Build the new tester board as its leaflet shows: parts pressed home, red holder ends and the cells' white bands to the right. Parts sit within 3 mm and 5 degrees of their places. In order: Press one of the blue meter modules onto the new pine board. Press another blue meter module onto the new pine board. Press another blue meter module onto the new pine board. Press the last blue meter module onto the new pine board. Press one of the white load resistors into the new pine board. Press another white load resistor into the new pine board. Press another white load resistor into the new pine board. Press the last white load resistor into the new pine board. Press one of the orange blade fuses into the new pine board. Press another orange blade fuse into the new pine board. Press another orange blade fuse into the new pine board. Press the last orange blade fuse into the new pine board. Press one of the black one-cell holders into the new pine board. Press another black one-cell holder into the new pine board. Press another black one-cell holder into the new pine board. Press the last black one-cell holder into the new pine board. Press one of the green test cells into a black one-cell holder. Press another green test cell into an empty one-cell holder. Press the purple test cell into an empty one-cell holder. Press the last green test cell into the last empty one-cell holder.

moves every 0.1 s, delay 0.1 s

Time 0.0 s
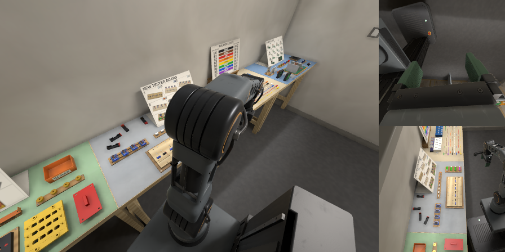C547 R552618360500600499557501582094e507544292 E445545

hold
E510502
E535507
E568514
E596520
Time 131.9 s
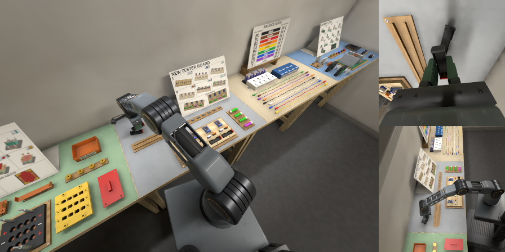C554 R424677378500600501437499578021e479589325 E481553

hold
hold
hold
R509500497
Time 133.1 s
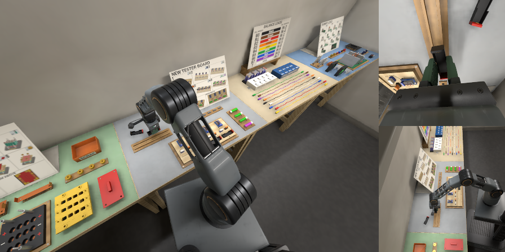C554 R452677369499600500440500580021e492570321 E481553

R549500484
R549500485499502500500
R549500485499502500500
R549500485500502499500
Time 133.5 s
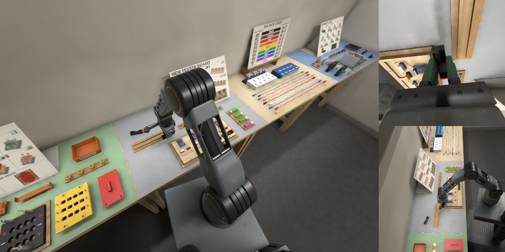C554 R473677362499600500442500581021e503561318 E481553

R549500484500502499500
R549500484
R550501485500502499500
R550502485
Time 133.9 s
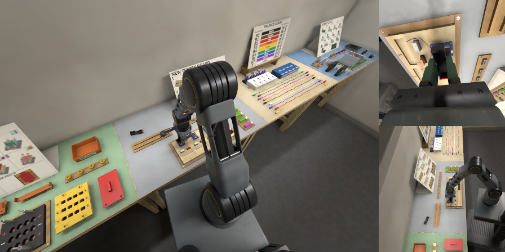C554 R494677356499600499444500583021e513555315 E481553

R548503485500502499500
R541507487
R532512491
R520514495
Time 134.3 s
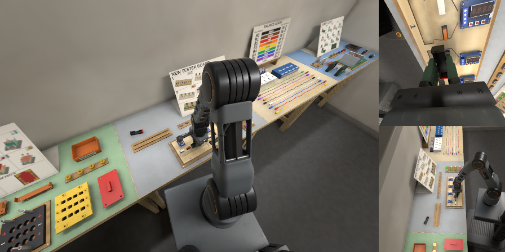C554 R514679349500600500446500584021e522552314 E481553

R510513498500501500500
R503508499
hold
hold
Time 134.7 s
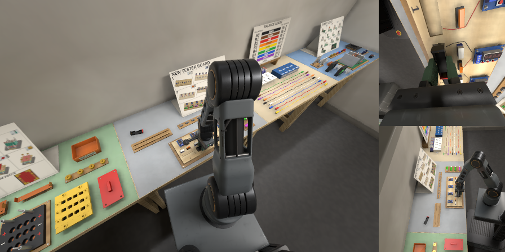C554 R520684348500600499447500585021e525554318 E481553

R500502501
R500505502
R500505501
R500504500
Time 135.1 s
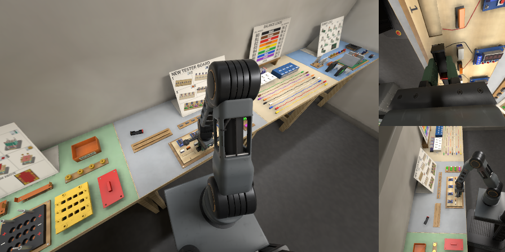C554 R520685348500600499447501585021e525555319 E481553

R500504500
R500504501
R499504501
R500503500
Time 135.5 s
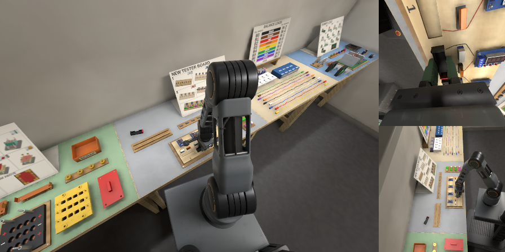C554 R520687348500600499447501585021e524556320 E481553

hold
R500502500
hold
hold
R500500500
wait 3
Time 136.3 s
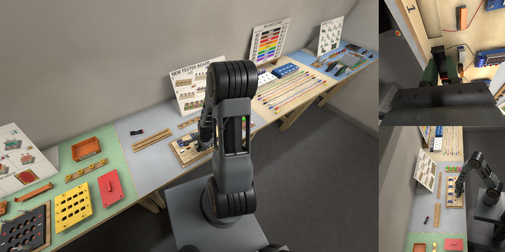C554 R520687348500600499447500585021e524556320 E481553

R500500500500500500510
R500500500500500500509
hold
hold
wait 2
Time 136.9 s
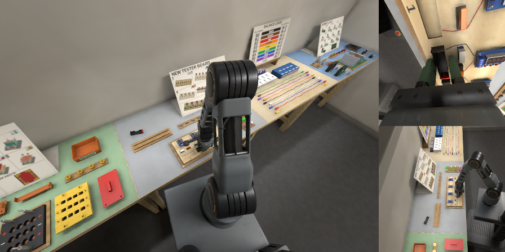C554 R520687348500600499447500585030e524556320 E481553

R500497500
R499489500
R493482502
R480482506500501500500
R466486510500502500506
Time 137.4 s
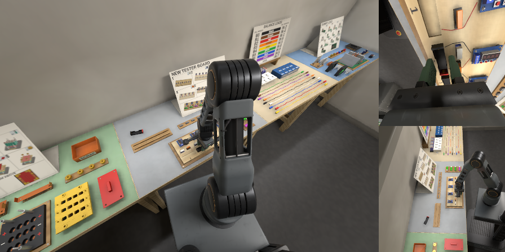C554 R519682348500600499447500585030e524554317 E481553

R456493513500503500500
R451498514500504500500
R450500515499505500500
R449500515500505501500
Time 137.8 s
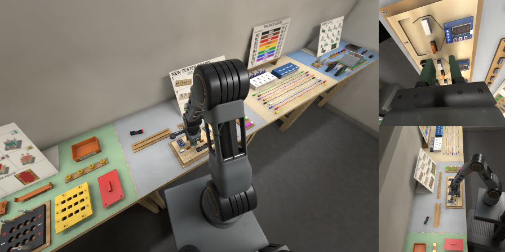C554 R501679353500600500451501587035e516554315 E481553

R449500515500504501500
R449500514500504501500
R449500515500504501500
R450500515500505500500
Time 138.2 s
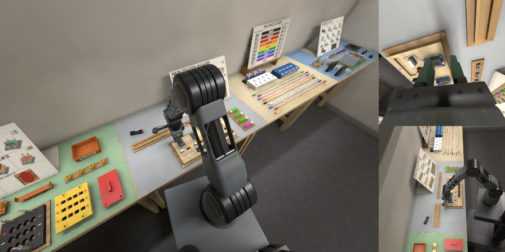C554 R480678360500600500457501590036e505559317 E481553

R450500515500505500500
R449500515500504501500
R450500515500504501500
R450500515500504501500
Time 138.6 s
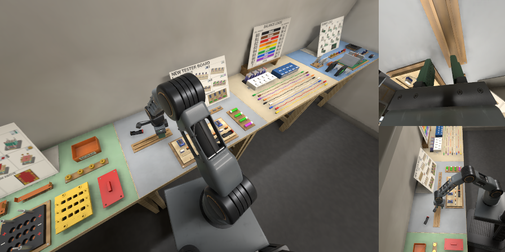C554 R457679366501600499463501593036e494567320 E481553

R450500515500505501500
R450501514500505500500
R450501515500504500500
R454505514501504501500
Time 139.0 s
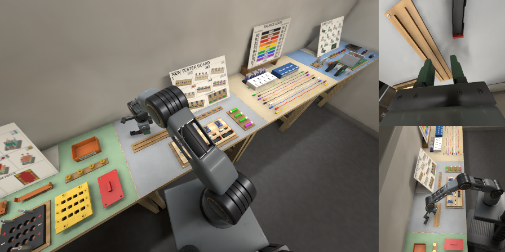C554 R436679372501600499470501595036e484580323 E481553

R463512511501503501500
R475517507500502501500
R487517505500502501500
R496513503
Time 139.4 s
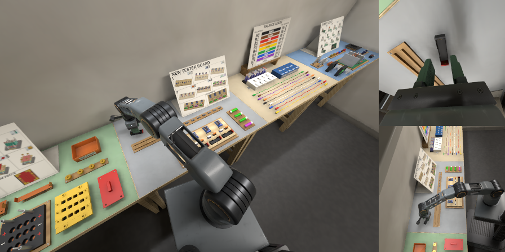C554 R419683377500600500474500597036e476597325 E481553

R499507501
hold
hold
hold
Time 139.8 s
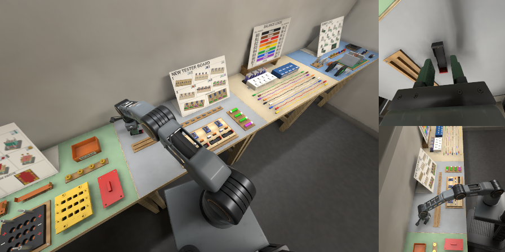C554 R418687377500600500475500597036e475601325 E481553

R501505500
R501509499
R501510499
R500508500
R500505500
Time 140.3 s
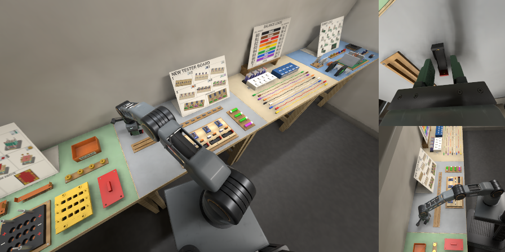C554 R418690377500600500475500597036e475602326 E481553

R500503500
hold
hold
R500500500500500500464
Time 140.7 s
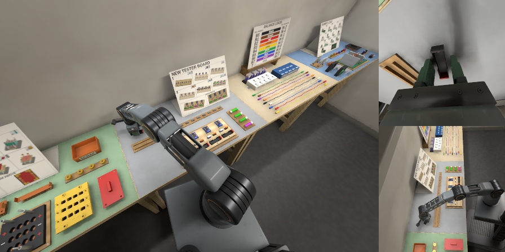C554 R418691377500600500475500597036e475603326 E481553

hold
hold
hold
hold
hold
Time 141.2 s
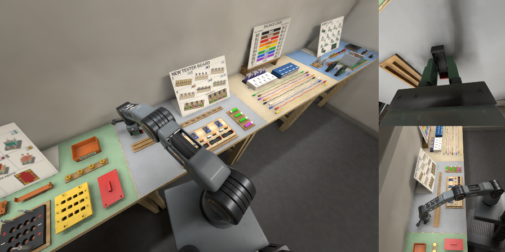C554 R418691377500600500475500597022e475603326 E481553

R501498500
R501490500
R501481499
R507472496500499500500
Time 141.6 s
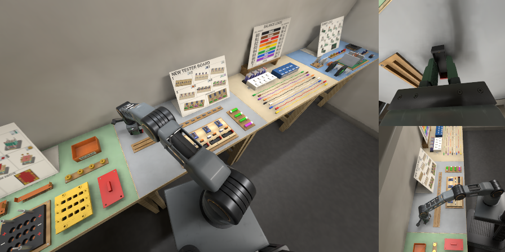C554 R419690377500600500475500597021e475602326 E481553

R516469492500498500500
R529476486500497500500
R540488480500496499500
R546496477500495499500
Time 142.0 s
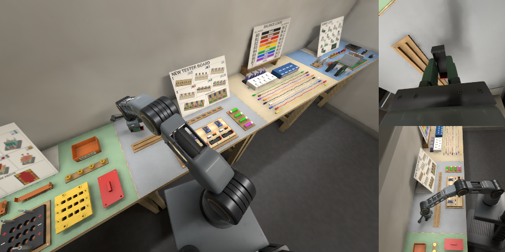C554 R425678374499600500473500596021e479586323 E481553

R548499476499495499500
R548500475499495499500
R547500476500495500500
R547501476500495500500
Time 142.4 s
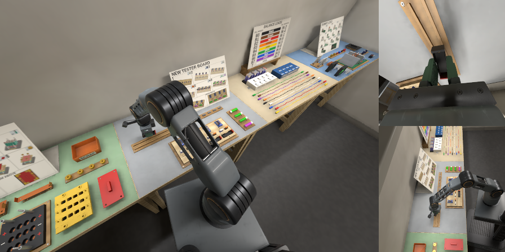C554 R446677363500600500465500594021e489570318 E481553

R548501476499495499500
R547500476499495499500
R547500476500495499500
R547501476500495500500
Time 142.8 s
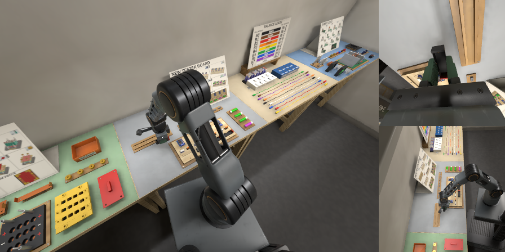C554 R466677353500600499458500591021e499559313 E481553

R547501476500495500500
R547501477500496499500
R546502477500496499500
R539507480499496499500
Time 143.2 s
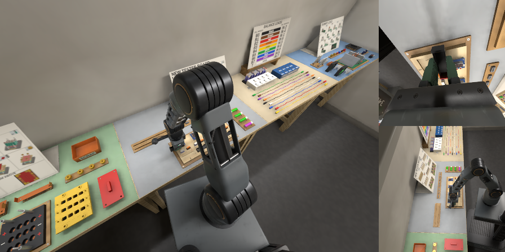C554 R487677343499600500452500588021e509552309 E481553

R530512485499496499500
R518515492
R508514497500499500500
R502508499
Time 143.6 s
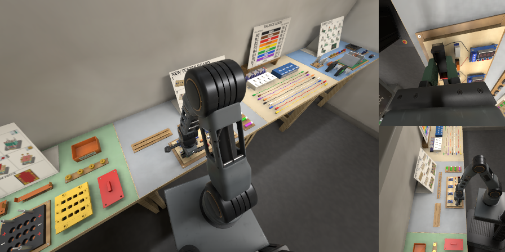C554 R500682336500600499447501585021e513552310 E481553

hold
hold
R500502501501500500500
R500504501501500499500
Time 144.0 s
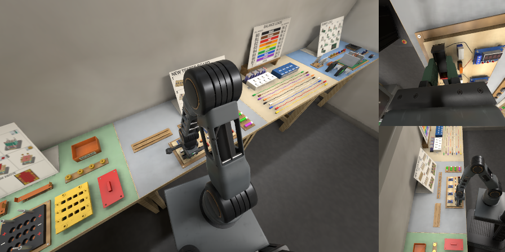C554 R500684336500600499447501585021e513553312 E481553

R500504501
R500504501
R501504500
R500504500
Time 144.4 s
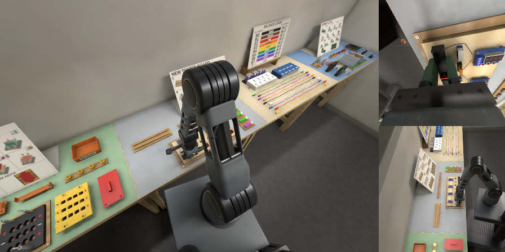C554 R500685336501600500447501585021e512554313 E481553

R500505500
R500503500
hold
hold
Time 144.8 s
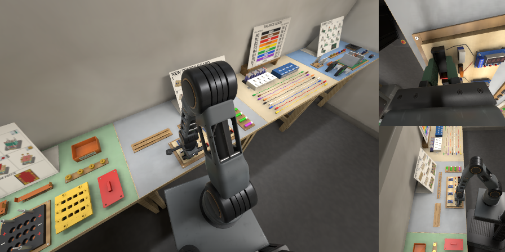C554 R500686336500600500447500585021e511555314 E481553

R500501500
hold
hold
R500500500500500500500
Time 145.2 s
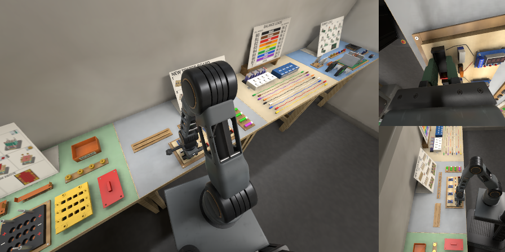C554 R500686336500600500447501585021e511555314 E481553

hold
hold
hold
R500500500500500500510
R500500500500500500509
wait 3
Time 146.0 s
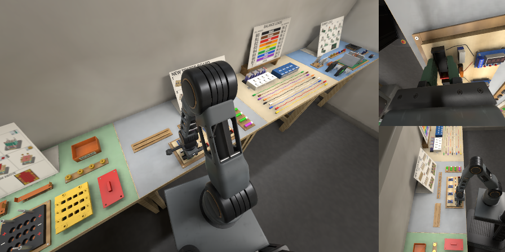C554 R500686336500600500447501585029e511555314 E481553

hold
R500497500
R501488501
R506482504
R518482512
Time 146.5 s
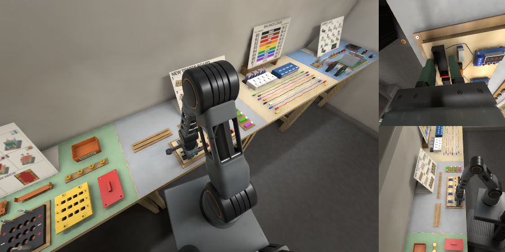C554 R501684336500600500447501585030e512553312 E481553

R529487521500500500497
R538493529
R544498532500500499497
R546500533
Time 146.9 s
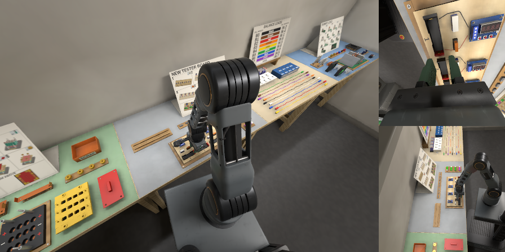C554 R511678344500600500447500585030e521551311 E481553

R546500533
R545500533
R545500533
R545500533501500500500
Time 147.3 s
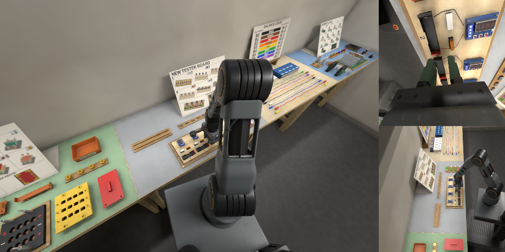C554 R531678359500600499447501585027e531554317 E481553

R546500533
R546500533
R545501533
R545500533
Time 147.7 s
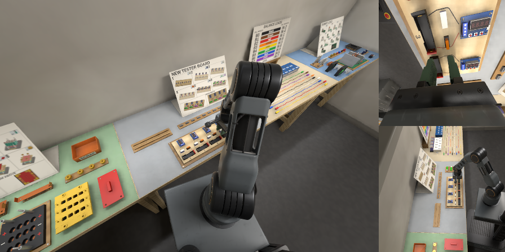C554 R550678373499600500447500585027e541559324 E481553

R545500533
R545500533
R545500532
R545500532
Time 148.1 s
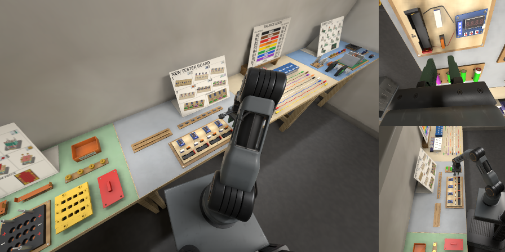C554 R569678387500600500447500585027e550568330 E481553

R542503531
R534508526
R524512518
R514514510501501499500
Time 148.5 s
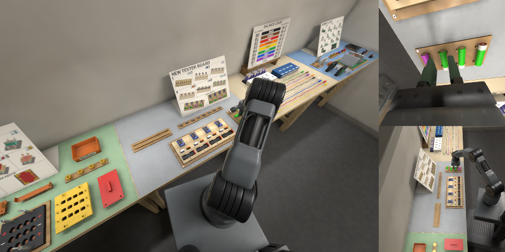C554 R587680400500600499447500585027e559581336 E481553

R505512505
R501506502
hold
hold
